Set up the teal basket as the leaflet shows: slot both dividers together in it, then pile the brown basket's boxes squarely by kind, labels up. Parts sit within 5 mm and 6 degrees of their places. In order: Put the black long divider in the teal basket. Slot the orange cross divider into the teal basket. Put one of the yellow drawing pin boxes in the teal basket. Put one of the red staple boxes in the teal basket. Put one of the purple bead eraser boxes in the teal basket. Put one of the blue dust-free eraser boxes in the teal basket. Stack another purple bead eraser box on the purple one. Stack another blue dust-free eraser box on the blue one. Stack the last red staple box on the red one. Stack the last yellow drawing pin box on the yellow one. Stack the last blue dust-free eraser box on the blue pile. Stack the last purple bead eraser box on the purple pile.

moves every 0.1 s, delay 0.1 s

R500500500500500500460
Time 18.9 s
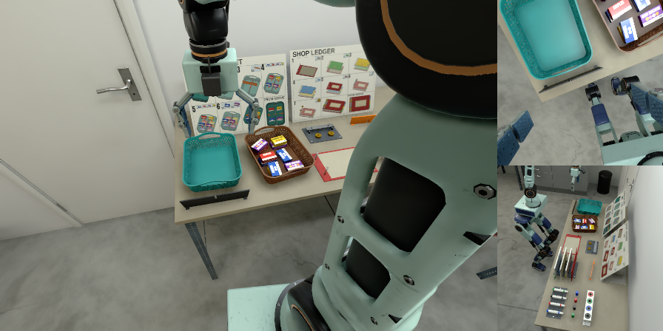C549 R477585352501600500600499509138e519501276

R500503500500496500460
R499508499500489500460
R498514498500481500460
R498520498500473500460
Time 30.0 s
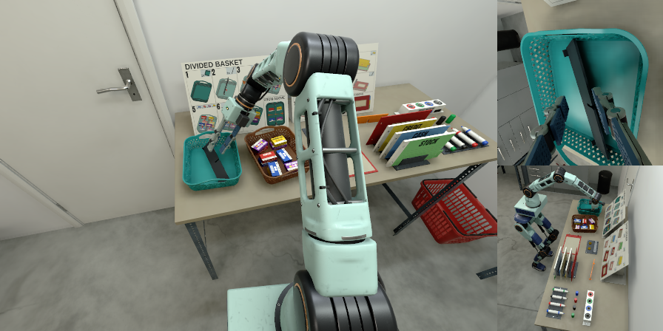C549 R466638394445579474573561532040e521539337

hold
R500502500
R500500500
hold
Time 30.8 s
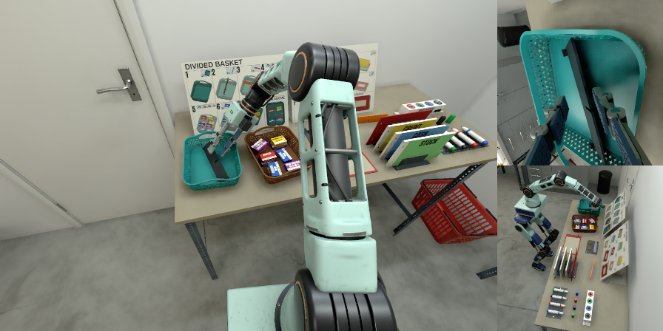C549 R465641394441575471568566532040e525544340

R494507497
R494507497
R495506498
R497504499
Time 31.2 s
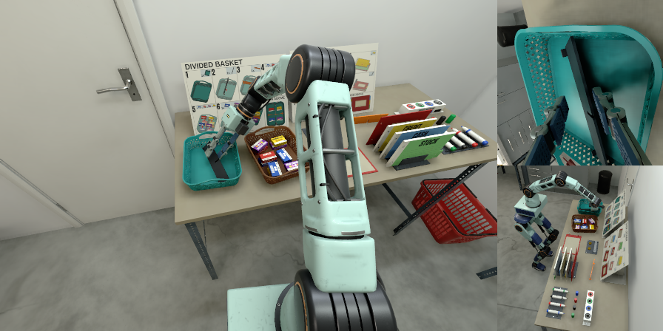C549 R462644392441575471568566532040e524545341

hold
R500500500
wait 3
R500499500
hold
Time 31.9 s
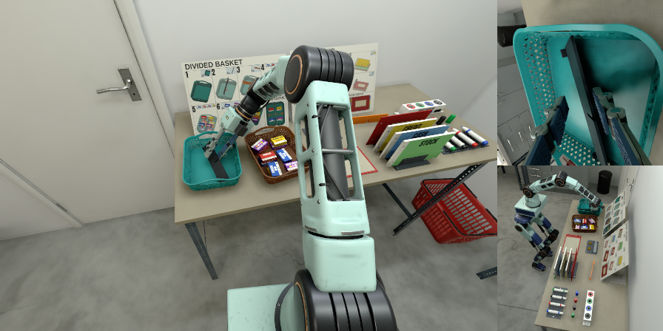C549 R462645392441575471568566532040e523545341

hold
hold
R500500500500500500460
hold
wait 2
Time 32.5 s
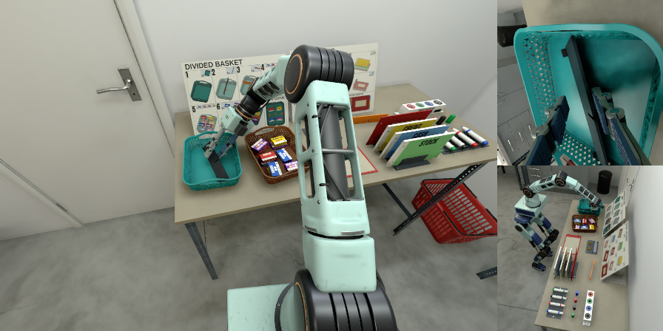C549 R462645392441575471568566532034e523545341

hold
hold
hold
hold
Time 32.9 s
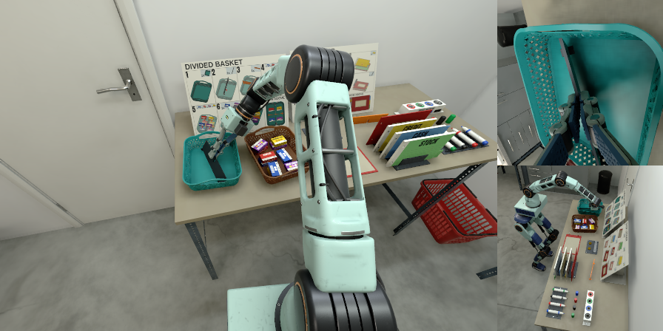C549 R462645392441575471568566532003e523545341

R500496500501501498500
R500489500502503493500
R499485500503504488500
R498486499504504485500
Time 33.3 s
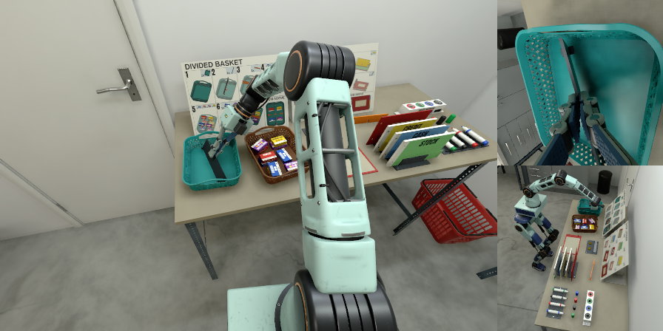C549 R462643392444578473572562531002e522541339

R498489500504505484500
R497491500504506483500
R497492500505506483500
R497493499506506483500
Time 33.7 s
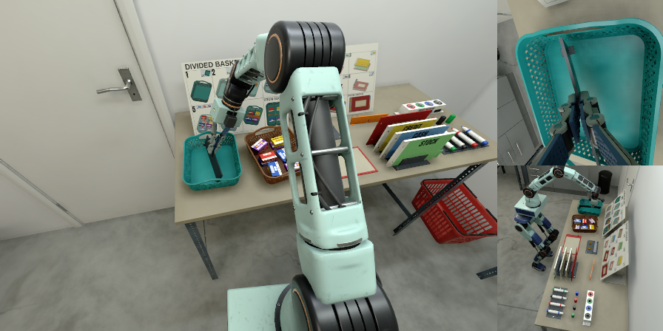C549 R461638392462591482586542528002e511533331

R498494499506506483500
R497494500506507483500
R497494501506506484500
R497495500506505486500
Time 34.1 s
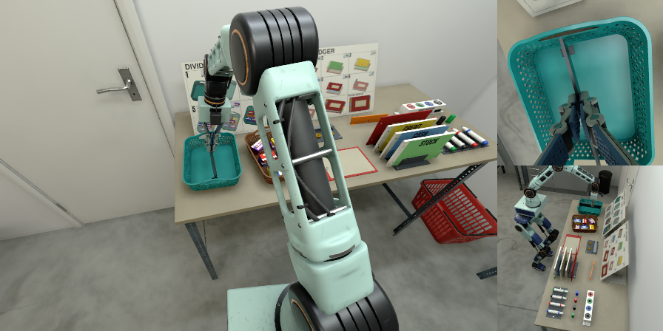C549 R460635392486599493596516522002e500528323

R499497499504504490500
hold
R500500500
hold
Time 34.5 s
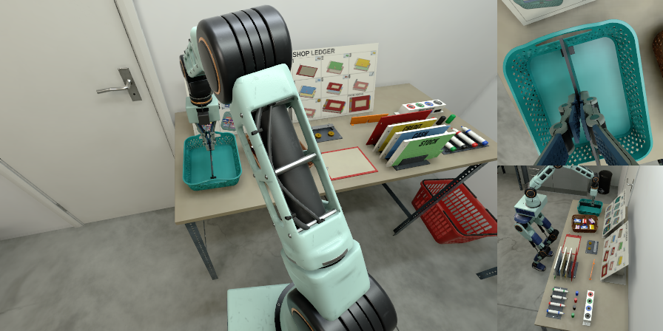C549 R459633392500600500599500517002e493528319

hold
hold
R500510500
R500519499
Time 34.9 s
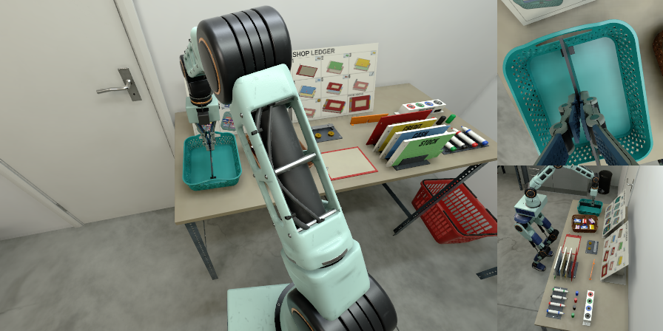C549 R459634392500600500599500517002e493528319

R500521500
R500517500
R500514500
R500511500
